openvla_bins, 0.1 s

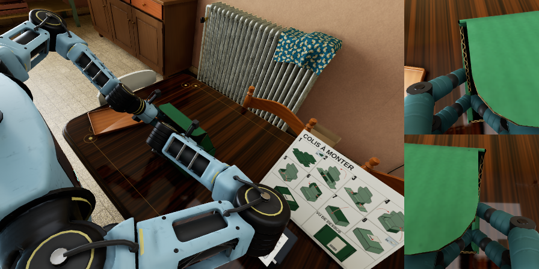R -25 58 745, 36 23 91, 75 51 -42, 0, tips 20 -3 130, 19 9 131, -19 5 130, -19 -4 131. L -166 -61 833, 38 24 89, 61 66 -44, 0, tips 20 2 129, 19 -10 130, -19 -5 130, -19 4 130. Base. Camera 715, 13 -68 -72

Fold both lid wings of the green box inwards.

127 131 129 133 132 126 0 128 128 128 129 128 128 128 128 128 128 128 128 126 131 129 131 132 125 0 128 128 128 128 128 128 128 128 128 128 128 128 128 128 128
